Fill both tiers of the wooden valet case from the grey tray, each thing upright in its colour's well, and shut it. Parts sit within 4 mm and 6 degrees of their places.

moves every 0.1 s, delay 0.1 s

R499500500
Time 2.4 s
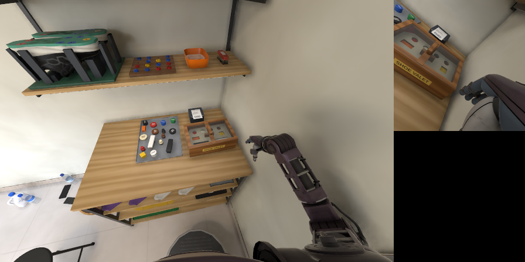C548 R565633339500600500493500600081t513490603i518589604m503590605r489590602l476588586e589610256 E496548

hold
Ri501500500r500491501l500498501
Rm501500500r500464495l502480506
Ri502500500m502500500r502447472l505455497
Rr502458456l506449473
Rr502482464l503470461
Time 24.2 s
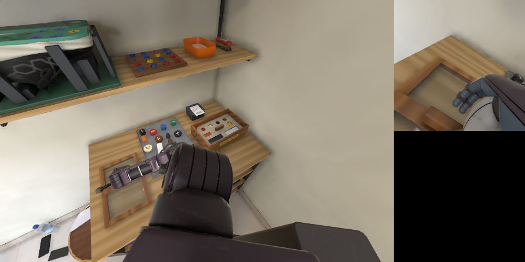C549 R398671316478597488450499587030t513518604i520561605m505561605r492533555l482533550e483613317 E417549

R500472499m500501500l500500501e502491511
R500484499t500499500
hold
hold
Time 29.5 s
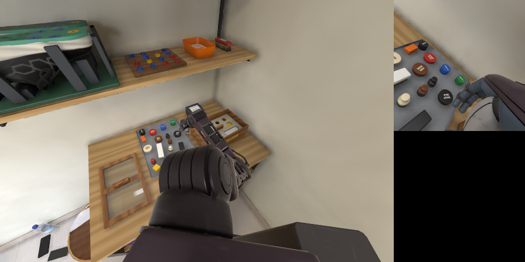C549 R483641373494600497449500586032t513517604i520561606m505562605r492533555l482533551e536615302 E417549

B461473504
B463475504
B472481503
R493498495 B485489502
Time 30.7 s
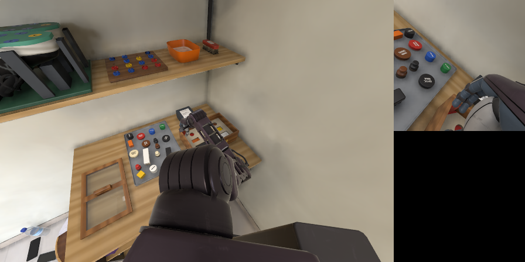C549 R483641372493600496449500586032t513517604i520561606m505562605r492533555l482533551e534615301 E417549

R507504504e509493503
R518509511501500499500e517487506
R530514518501500498500e517486506
R535517522501500498500e512489505
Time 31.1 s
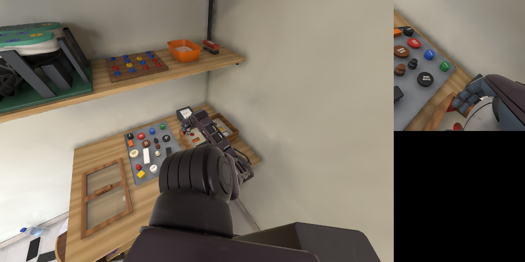C549 R486643375494600497448500586032t513517604i520561606m505562605r492533555l482533551e539613302 E417549

R538519524501500498500
R539520524502500498500
R540520525502500497500
R540520525
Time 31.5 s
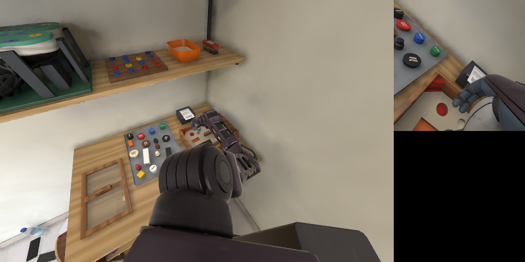C549 R501650384496600498448500586032t513517604i520561606m505562605r492533555l482533551e542609304 E417549

R536518522501500498500
R530514518502500498500
R521510513
R514507508
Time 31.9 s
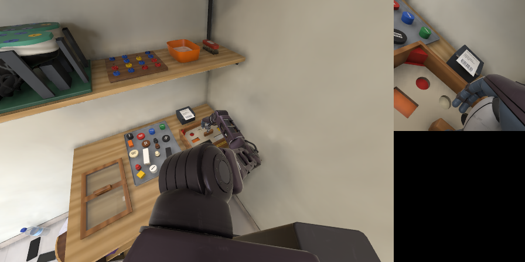C549 R515657393499600499448500585032t513517604i520561606m505562605r492533555l482533551e542605309 E417549

R507503504
R502501501500501499500
hold
hold
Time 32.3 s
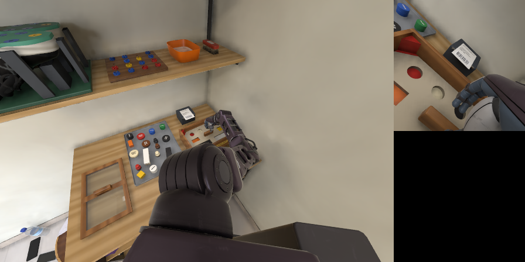C549 R520660396500600500448500586032t513517604i520561606m505562605r492533555l482533551e541604312 E417549

hold
R499511499
R499522499
R498526499500499500500
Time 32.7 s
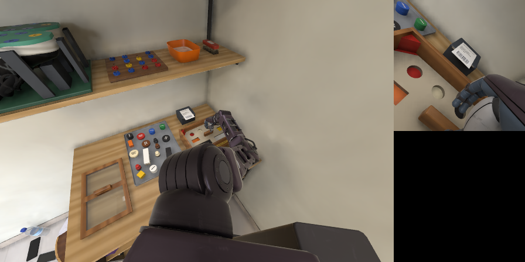C549 R519661396500600500449500586032t513517604i520561606m505562605r492533555l482533551e541604312 E417549

R498522499
R498513499
hold
hold
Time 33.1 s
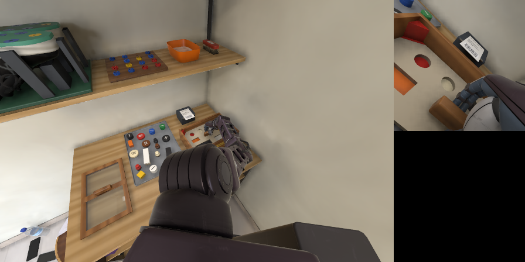C549 R519670396500600500448500585032t513517604i520561606m505562605r492533555l482533551e537606313 E417549

Rt500505500i500494500m500495500
hold
Rt500505500i500494500m500495500
Rt500504500i500494500m500495500
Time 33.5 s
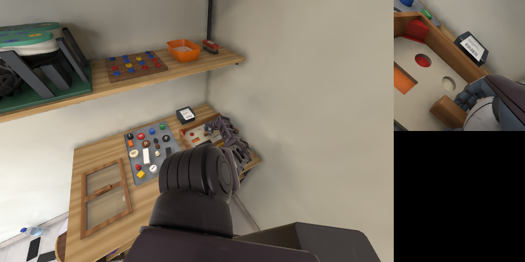C549 R519670396500600500448500585025t513520605i520557606m505558605r492533555l482533551e536606313 E417549

Rt500504500i500494500m500495500
Rt500504500i500494500m500495500
Rt500505500i500498500m500495500
Rt499500500i500499499m500495500
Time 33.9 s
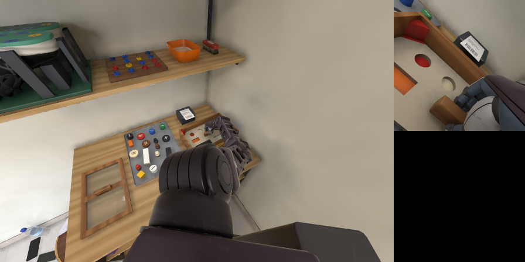C549 R519670396500600500448500585015t513525605i520551606m505552605r492533555l482533551e536606313 E417549

Rt500504499i499495499m500499499
Rt501512496i499492497m500496497r500501499l500500498
Rt502519493i498489496m499493496r500500497
Rt502521492i498489496m499492496l501500498
R499499499t502520493r500500498l501501498
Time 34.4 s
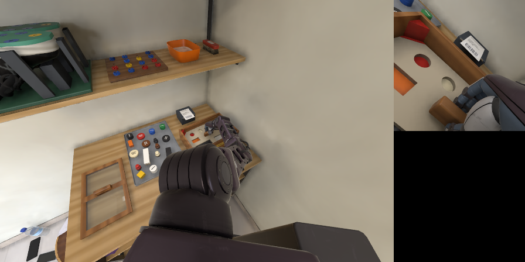C549 R519670396500600500448500585012t513526604i520549606m505550605r492534554l482533549e536606313 E417549

Rr500500498
Rr500500498l500500498
hold
Rr500500498l500500498
hold
R499493499
R499482499r500501498l500501498
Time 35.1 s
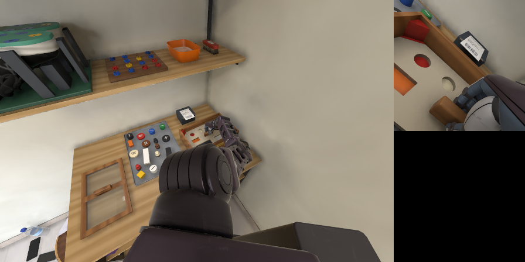C549 R519670396500600500448500585011t513526604i520549606m505550605r492534550l482533545e536606313 E417549

R499471499
R499465498
R498464498
R498465499
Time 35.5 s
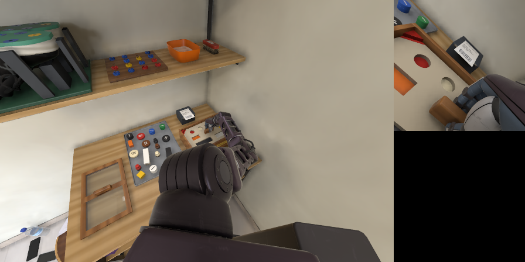C549 R519661395500600500448500585011t513526604i520549606m505550605r492535548l482534543e541604311 E417549

R498466498i498488496r500501499l500501499
R498465497
R496469493500498500500
R493477487500494500500
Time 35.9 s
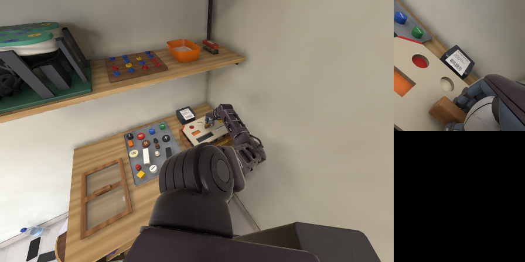C549 R519648395500600500448500585011t512526604i521549606m505550605r492535547l482535543e546600311 E417549

R490486483500489500500
R490491483500484500500
R490494484500481500500
R490496483500479500500
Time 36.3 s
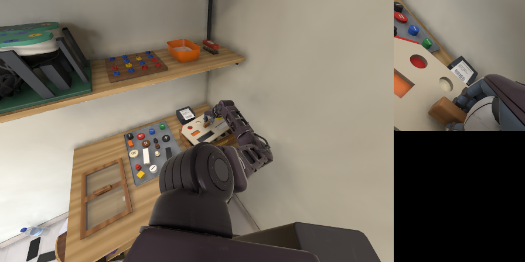C549 R516642390500600500437500578011t512526604i521549606m505550605r492535547l482535542e550598309 E417549

R489498481500479500500
R488498479500479500500
R488499478500480500500
R488499478500479500500
